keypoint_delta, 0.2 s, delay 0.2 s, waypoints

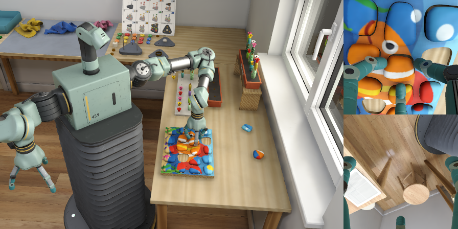R -450 919 766, 0 100 0, 89 0 45, 142, tips 0 -82 147, 71 41 147, -71 41 147. L 144 1140 1218, 0 100 0, 86 0 51, 48, tips 0 32 146, 29 -16 147, -28 -16 146. Base. Camera 1181, 2 63 78, 100 -2 0

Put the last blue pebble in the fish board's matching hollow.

R499500500501500498500500501 L572468532489501519513501478t500500500i500500500m499500500 B500500500
